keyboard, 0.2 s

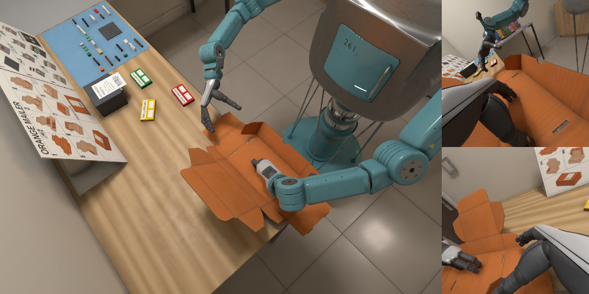R -31 802 507, 61 45 -65, -79 34 -51, 96, tips 15 -12 123, 21 106 124, 4 106 126. L 112 875 323, 12 98 13, 61 3 -80, 86, tips 12 5 123, 21 -95 126, 4 -95 124. Base. Camera 892, -5 89 45, 100 6 0

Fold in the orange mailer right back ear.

R> a25 f7 s19 k1 q4 L> x4
